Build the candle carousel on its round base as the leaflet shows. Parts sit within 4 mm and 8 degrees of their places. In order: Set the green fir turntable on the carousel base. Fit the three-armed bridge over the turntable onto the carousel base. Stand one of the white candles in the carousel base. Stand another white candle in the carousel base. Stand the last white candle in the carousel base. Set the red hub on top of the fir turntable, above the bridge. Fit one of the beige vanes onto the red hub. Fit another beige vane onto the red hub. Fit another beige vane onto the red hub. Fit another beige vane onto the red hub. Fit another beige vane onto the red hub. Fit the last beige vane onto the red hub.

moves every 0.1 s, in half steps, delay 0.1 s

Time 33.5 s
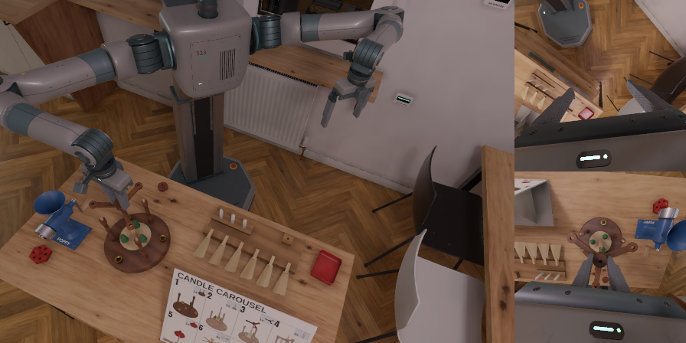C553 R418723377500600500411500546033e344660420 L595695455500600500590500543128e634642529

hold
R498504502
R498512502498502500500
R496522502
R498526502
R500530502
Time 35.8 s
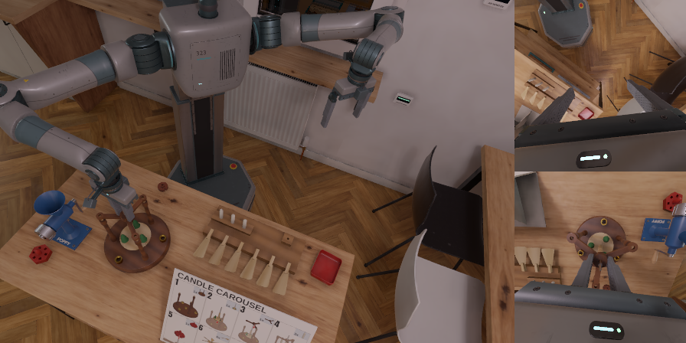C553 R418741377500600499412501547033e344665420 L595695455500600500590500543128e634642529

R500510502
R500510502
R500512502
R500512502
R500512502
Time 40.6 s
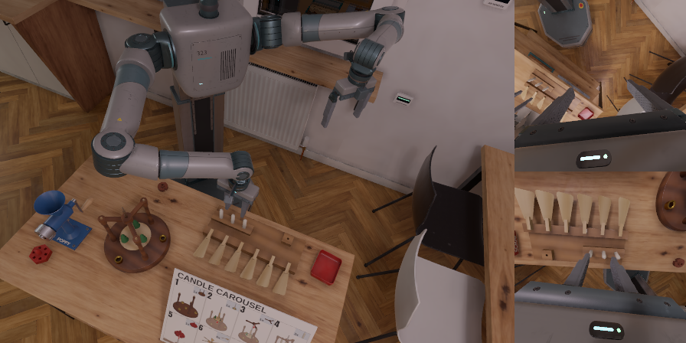C553 R509755393499600500411499546050e427669385 L595695455500600500590500543128e634642529

R530572506
R512556501
R502538502e512518503
R500522500e510512503
R498512500e504502500
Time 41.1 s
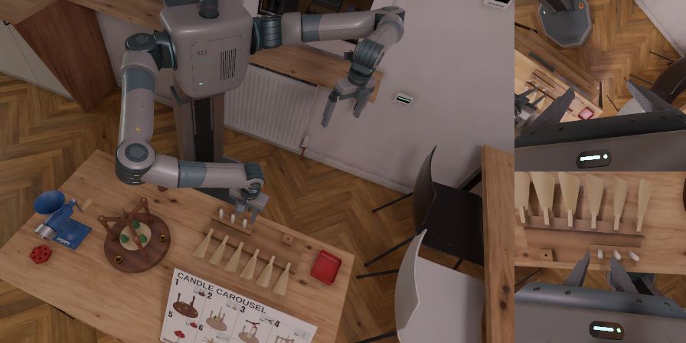C553 R517769394500600500411500546050e436679386 L595695455500600500590500543128e634642529

Re502504500
hold
hold
hold
hold
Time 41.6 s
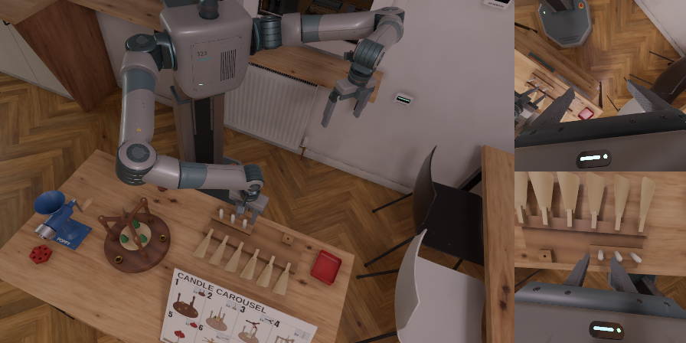C553 R517771394500600500411500546050e436679386 L595695455500600500590500543128e634642529

hold
hold
R494498500
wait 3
R498498502
hold
hold
R498508502500500500480
R500520504
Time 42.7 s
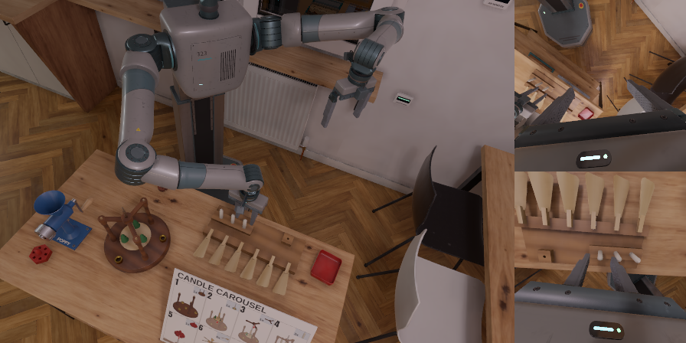C553 R517771394500600500411500546050e435679386 L595695455500600500590500543128e634642529

R500536504
R500544504
R498542504
R498532502
R498518502
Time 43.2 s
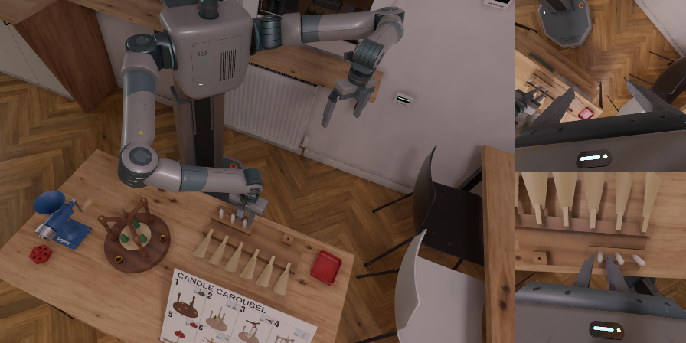C553 R517776395500600500411500546030e437683387 L595695455500600500590500543128e634642529

hold
hold
hold
hold
R498500502500500500479
hold
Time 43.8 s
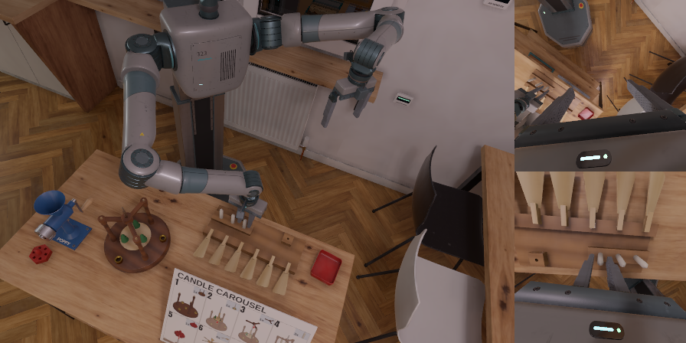C553 R517780395500600500411500546030e437684387 L595695455500600500590500543128e634642529

hold
hold
R496492502
R496482502500500500496
R496460500500500500504
R494436500
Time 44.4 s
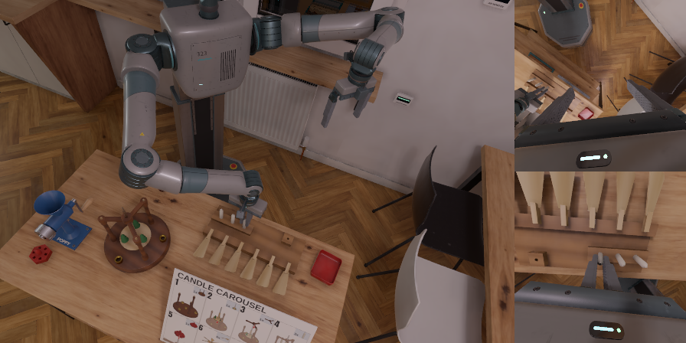C553 R517779395500600500411500546013e437684387 L595695455500600500590500543128e634642529

R484406495
R467380490
R443362482e437414489
R422354474
R404354469
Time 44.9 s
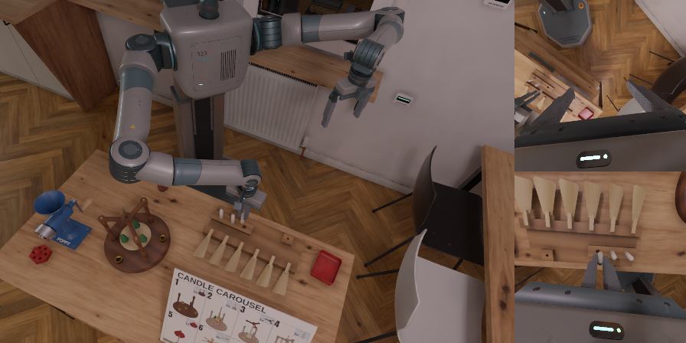C553 R515764394500600500411500546013e431674385 L595695455500600500590500543128e634642529

R390360464
R379370461
R365386456
R355402451e360454528
R343420448e357468536
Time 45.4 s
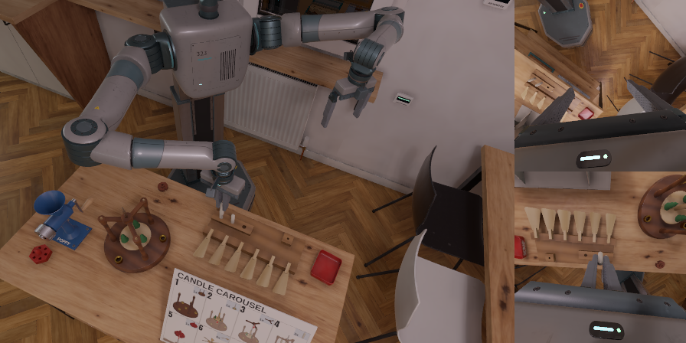C553 R493735386500600500411501546013e408658387 L595695455500600500590500543128e634642529

R338436446e356478544
R334452444e360492550
R332464441e363502556
R330474441e371510561
R328488441e377518565
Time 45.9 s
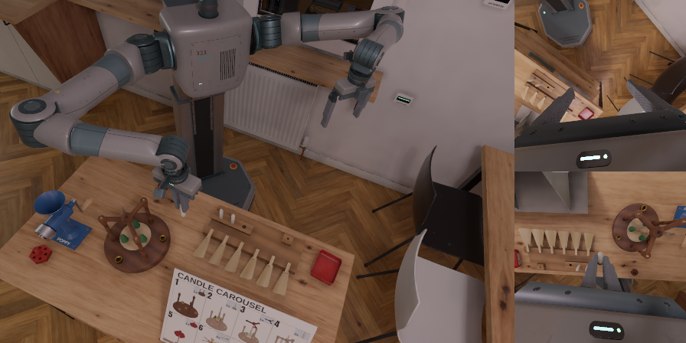C553 R462723376501600500411500546013e378654396 L595695455500600500590500543128e634642529

R328500443e391524564
R336518446e399528565
R347538449e420532556
R363562454e434532549
R383582459
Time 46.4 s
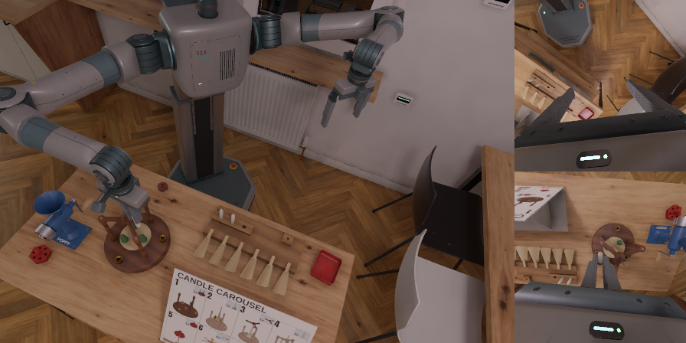C553 R429723364501600500411500546013e356658409 L595695455500600500590500543128e634642529

R404602469
R424622476
R443632484
R461630489
R476616494498502500500
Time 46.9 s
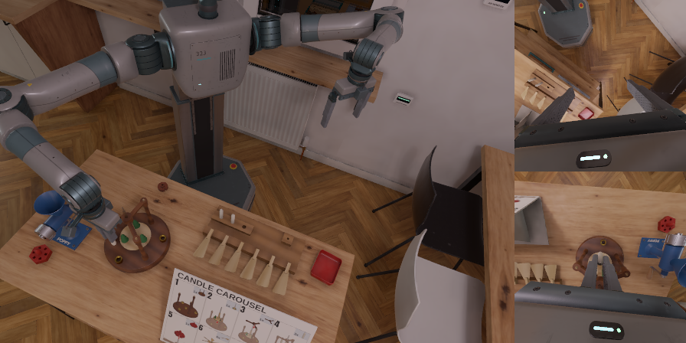C553 R411741358500600501411500546013e348666415 L595695455500600500590500543128e634642529

R488596499
R496578502
R500564502
R500552502e513512489
R500538502e511506491
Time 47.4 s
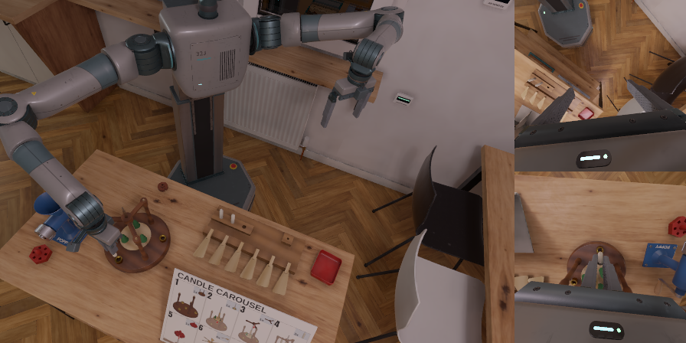C553 R407762357500600500412500547013e349672415 L595695455500600500590500543128e634642529

R500526502
R500514502
hold
hold
hold
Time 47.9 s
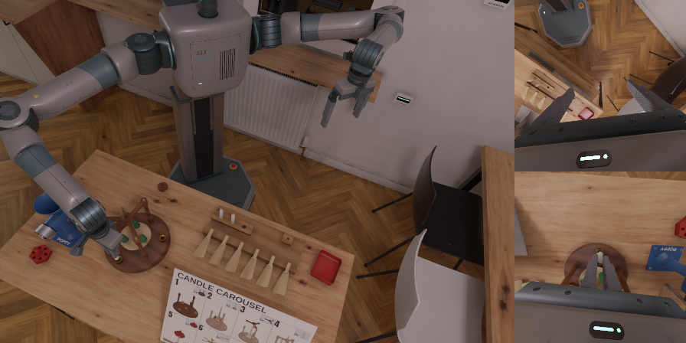C553 R407769357500600500412500547013e350673414 L595695455500600500590500543128e634642529

hold
hold
R502498504
R504498504
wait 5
R500502502
R500504502
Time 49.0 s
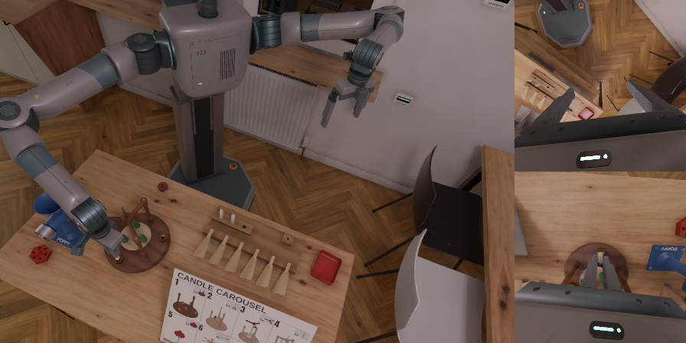C553 R407769357500600500412500547013e350673414 L595695455500600500590500543128e634642529

R500508502
R500510502
R500512502
R500512502
R502510502
